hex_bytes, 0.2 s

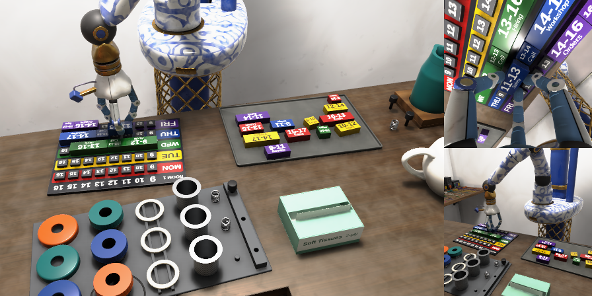R -245 657 836, 5 100 -2, -12 3 99, 29, tips 0 -33 145, 16 9 145, -14 9 146. Base. Camera 706, 1 66 75, 100 -1 0

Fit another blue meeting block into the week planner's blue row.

8088058447EB7FE80FD16800800800800800800800800800800800800
